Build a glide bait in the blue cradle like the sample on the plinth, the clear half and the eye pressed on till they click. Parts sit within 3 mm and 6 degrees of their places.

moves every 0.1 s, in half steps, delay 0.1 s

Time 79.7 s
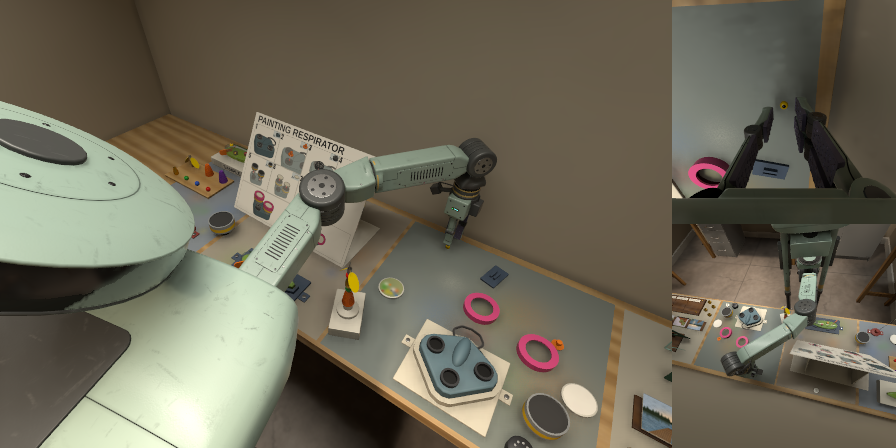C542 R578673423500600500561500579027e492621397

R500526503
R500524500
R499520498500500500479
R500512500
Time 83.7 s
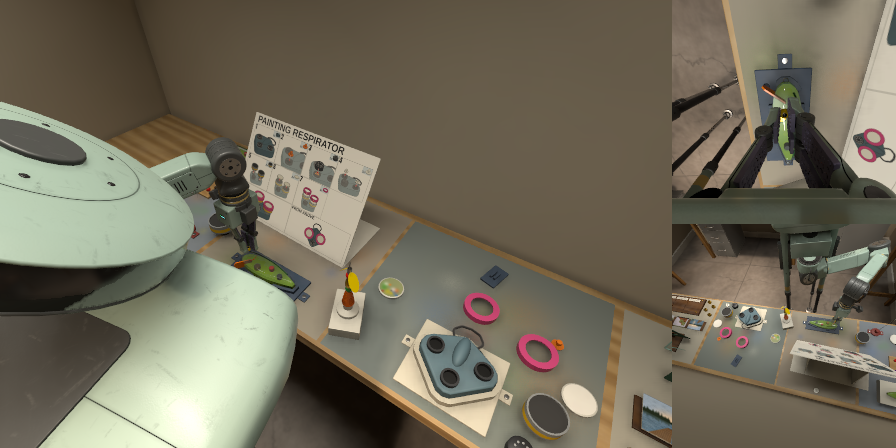C542 R443664405500600500561500579008e369621356

R503518500
hold
hold
R500500500
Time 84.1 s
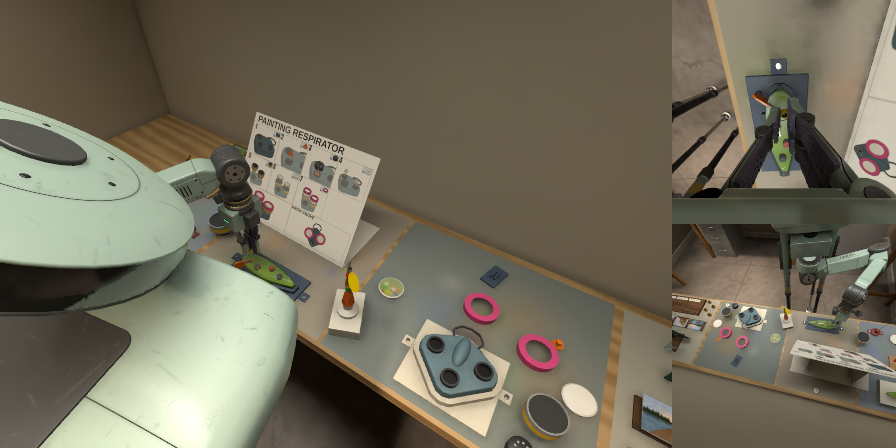C542 R444668406500600501561500579008e369623358

hold
R500504500
R499508498
R499508498
hold
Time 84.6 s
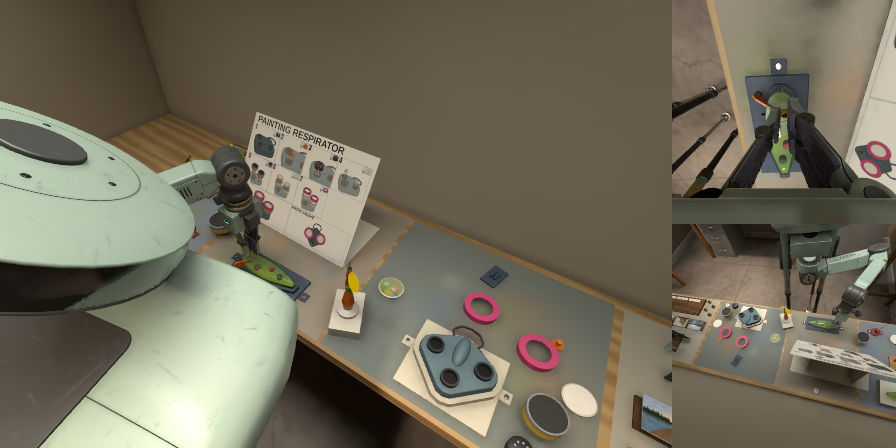C542 R443669406500600501561499579008e369623357

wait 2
R500502500
R500506500
R500512500
R500514500
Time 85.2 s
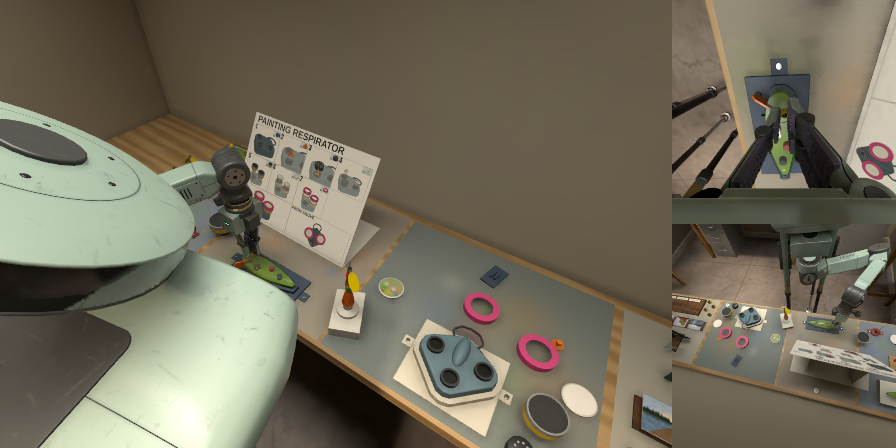C542 R444670406500600501561499579008e369624357

R498516501
R498520501
hold
R498522501
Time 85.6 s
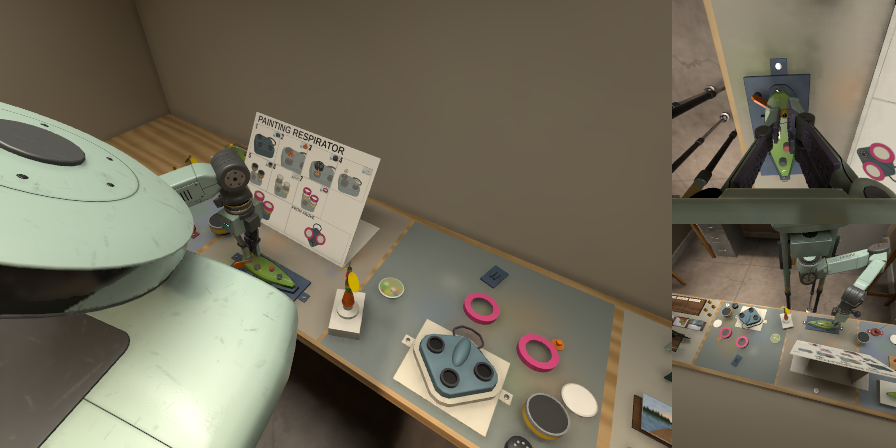C542 R444671406500600501561499579008e368624357

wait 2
R498508501
R498498501
R498494501
R498492501
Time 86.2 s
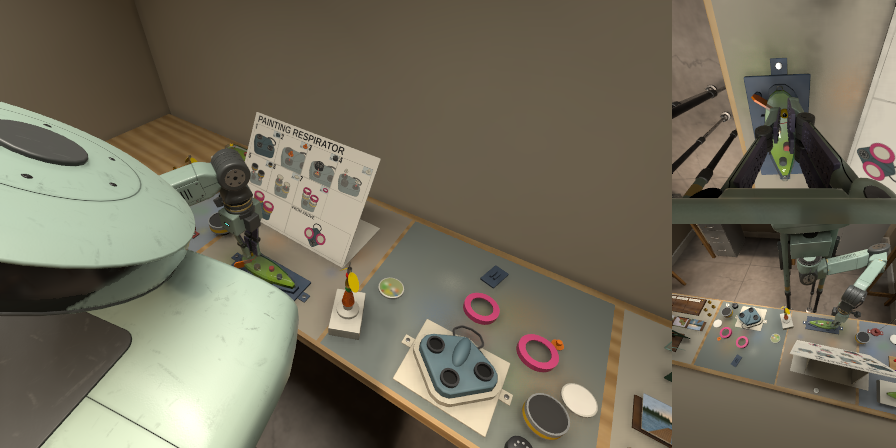C542 R444670406500600500561500579008e369624357

hold
hold
hold
R498502501
R498506501
